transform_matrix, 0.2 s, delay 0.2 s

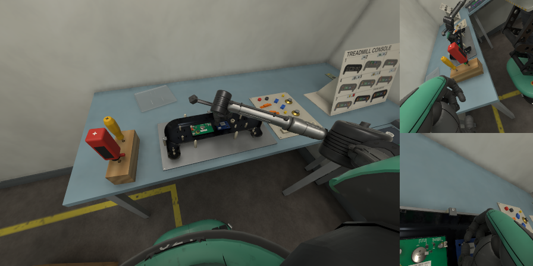R 526 -229 29, -2 -2 -100, 83 -56 0, 0, tips 17 35 106, 19 54 108, 7 44 67, -10 41 60, -22 40 54. L 342 460 223, -1 0 -100, -26 97 0, 16, tips 17 -25 107, 17 -68 108, 6 -43 74, -10 -41 66, -21 -39 59. Base. Head -15 47. Camera 116 -20 516, 59 -18 -79, -25 -97 2
right matrix: 0.563 0.827 -0.016 0.526 0.826 -0.563 -0.017 -0.229 -0.023 -0.004 -1.000 0.029; gripper: 0.000; thumb: 0.017 0.035 0.106; index: 0.019 0.054 0.108; middle: 0.007 0.044 0.067; ring: -0.010 0.041 0.060; little: -0.022 0.040 0.054
left matrix: -0.966 -0.257 -0.007 0.342 -0.257 0.966 -0.002 0.460 0.008 0.000 -1.000 0.223; gripper: 0.016; thumb: 0.017 -0.025 0.107; index: 0.017 -0.068 0.108; middle: 0.006 -0.043 0.074; ring: -0.010 -0.041 0.066; little: -0.021 -0.039 0.059
base: 0.000 0.000 0.000
head: -0.258 0.815

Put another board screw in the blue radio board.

right matrix: 0.563 0.827 -0.020 0.528 0.826 -0.563 -0.029 -0.229 -0.035 0.000 -0.999 0.022; thumb: 0.018 0.038 0.105; index: 0.020 0.051 0.106; middle: 0.006 0.044 0.067; ring: -0.011 0.041 0.060; little: -0.021 0.040 0.054
left gripper: 0.015
base: 0.000 0.000 0.001
